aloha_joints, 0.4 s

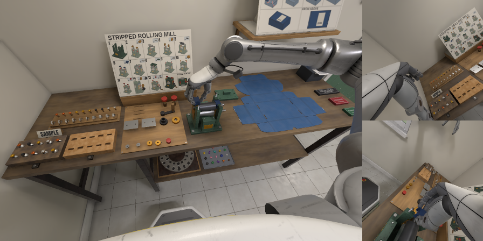R joints 73 67 -70 117 111 -53 -34, 562 -152 177, 0 0 -100, -2 100 0, 18, tips 16 34 134, 25 68 135, 7 69 135, -11 47 60. L joints -2 90 48 122 95 -97 32, 435 517 445, 0 0 -100, -100 0 0, 104, tips 9 10 133, 25 -112 135, 6 -113 135, -11 -113 131. Torso joints 716. Base. Head -9 51. Camera 130 -10 601, 61 -10 -78, -16 -99 0
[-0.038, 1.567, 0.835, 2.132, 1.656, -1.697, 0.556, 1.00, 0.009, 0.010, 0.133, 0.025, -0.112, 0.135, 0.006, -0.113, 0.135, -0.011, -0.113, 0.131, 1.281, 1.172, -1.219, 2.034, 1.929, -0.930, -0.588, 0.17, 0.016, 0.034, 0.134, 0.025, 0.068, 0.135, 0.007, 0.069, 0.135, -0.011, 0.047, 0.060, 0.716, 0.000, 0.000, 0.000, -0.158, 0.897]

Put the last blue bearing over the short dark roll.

[-0.038, 1.566, 0.835, 2.132, 1.656, -1.697, 0.556, 1.00, 0.009, 0.010, 0.133, 0.025, -0.112, 0.135, 0.006, -0.113, 0.135, -0.011, -0.113, 0.131, 1.267, 1.170, -1.225, 2.039, 1.910, -0.920, -0.597, 0.03, 0.016, 0.052, 0.128, 0.024, 0.059, 0.132, 0.006, 0.060, 0.131, -0.011, 0.046, 0.060, 0.716, 0.000, 0.000, 0.000, -0.157, 0.896]
